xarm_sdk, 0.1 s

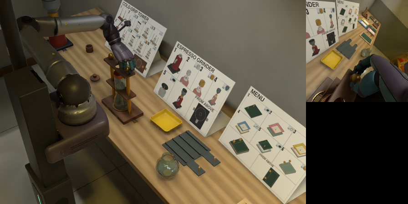R 418 216 290, 2 0 -100, 12 -99 0, 18, tips 15 27 124, 24 60 125, 7 61 125, -10 43 56, -22 42 51. Base. Camera -359 -1049 1377, 44 61 -65, 81 -59 0
arm.set_servo_cartesian([417.9, 216.1, 289.8, 179.8, -0.9, 7.0])
arm.set_gripper_position(161)
arm.move_thumb(15.5, 27.3, 124.1)
arm.move_index(23.9, 59.7, 125.2)
arm.move_middle(6.8, 61.1, 125.5)
arm.move_ring(-10.0, 43.4, 55.5)
arm.move_little(-21.9, 41.9, 50.7)
base.move(0.0, 0.0, 0.0)

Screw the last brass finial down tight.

arm.set_servo_cartesian([415.9, 216.4, 290.1, 180.0, -0.4, -28.0])
arm.set_gripper_position(28)
arm.move_thumb(16.5, 42.3, 120.0)
arm.move_index(22.2, 52.1, 122.4)
arm.move_middle(5.9, 52.4, 122.0)
arm.move_ring(-10.4, 43.0, 55.6)
arm.move_little(-21.3, 41.1, 51.3)
base.move(0.1, 0.2, 0.0)
